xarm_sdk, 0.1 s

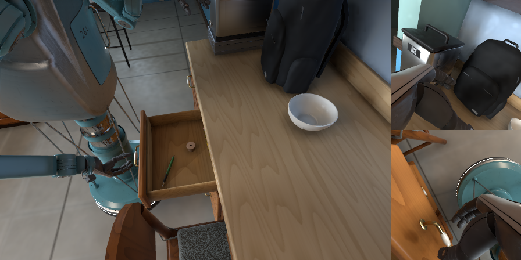R 132 -186 39, 86 47 -20, -22 0 -98, 52, tips 15 13 124, 21 80 125, 4 80 125. L 477 115 440, 62 -62 -48, -65 -75 12, 96, tips 15 12 123, 21 -106 124, 4 -106 125. Camera 377 -657 736, 4 63 -77, 99 -14 -7
right.set_servo_cartesian([132.1, -186.1, 39.4, -101.4, 5.8, -62.4])
right.set_gripper_position(458)
right.move_thumb(15.4, 13.1, 124.5)
right.move_index(21.4, 80.0, 125.3)
right.move_middle(4.0, 79.8, 125.1)
left.set_servo_cartesian([476.6, 114.8, 440.0, 166.0, -60.1, -29.0])
left.set_gripper_position(850)
left.move_thumb(15.1, 11.9, 123.1)
left.move_index(21.2, -105.6, 124.3)
left.move_middle(4.1, -106.1, 125.3)

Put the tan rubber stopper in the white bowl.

right.set_servo_cartesian([121.7, -193.5, 62.4, -101.2, 1.8, -59.0])
right.set_gripper_position(454)
right.move_thumb(15.6, 13.3, 124.4)
right.move_index(21.4, 80.2, 125.3)
right.move_middle(3.8, 79.3, 125.1)
left.set_servo_cartesian([476.5, 114.9, 440.0, 166.0, -60.1, -29.0])
